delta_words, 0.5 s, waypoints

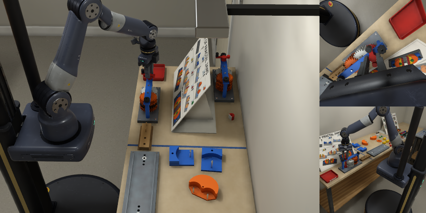R -72 1083 1439, 0 100 1, 43 -1 90, 22. Base. Camera 2022, -2 67 75, 100 2 0

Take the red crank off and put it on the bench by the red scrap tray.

R up 14 cw 7 close 11 B500500500
